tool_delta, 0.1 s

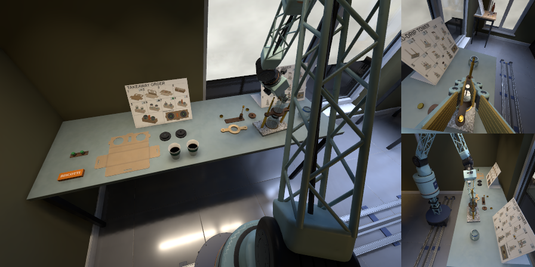R 512 596 817, 62 72 30, 43 0 -90, 12. Base. Camera 847, 0 75 66, 100 0 0

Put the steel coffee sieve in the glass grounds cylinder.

R498500502500500500488 B500500500
